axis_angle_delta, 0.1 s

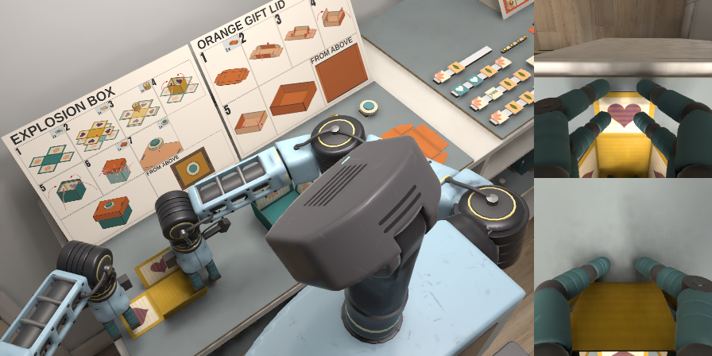R 438 88 865, 0 0 -100, -100 -1 0, 23, tips 19 -19 131, 19 20 131, -19 20 130, -19 -20 131. L 437 265 885, 1 4 -100, 100 0 1, 24, tips 19 20 131, 19 -20 131, -19 -20 131, -19 19 131. Base. Camera -110 202 1870, 53 -29 -80, -57 -82 -8

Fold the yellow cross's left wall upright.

right position: -0.1 0.0 -0.5; rotation: -0.80 0.59 0.11 0.7; gripper: 2.3; thumb: 0.0 0.0 -0.1; index: 0.0 0.0 0.0; middle: 0.0 0.0 0.0; ring: 0.0 0.1 0.1
left position: 0.0 1.9 -1.0; rotation: 1.00 0.04 0.00 0.7; gripper: 2.4; thumb: 0.1 -0.1 0.0; index: 0.0 0.0 0.0; middle: 0.0 0.1 0.0; ring: 0.0 0.0 0.1
base: 0.0 0.0 0.0
